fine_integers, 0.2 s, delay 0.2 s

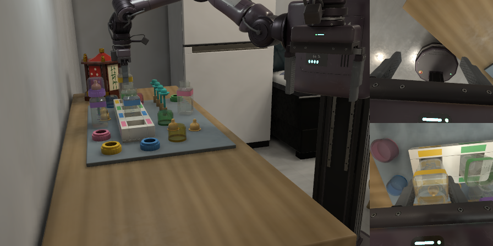R 285 -708 139, 0 0 -100, 60 80 0, 54. L 501 104 230, 0 0 -100, 0 -100 0, 110. Base. Camera 1180 332 384, -73 -61 -30, -63 77 -3
28453,-70849,13922,-9845,-29832,-8,5353,50145,10390,22975,-31398,10,26,11000,0,0,0

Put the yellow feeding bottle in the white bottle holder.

28455,-70804,10669,-9842,-29829,39,4765,50124,10367,22985,-31404,9,33,11000,5,-5,0
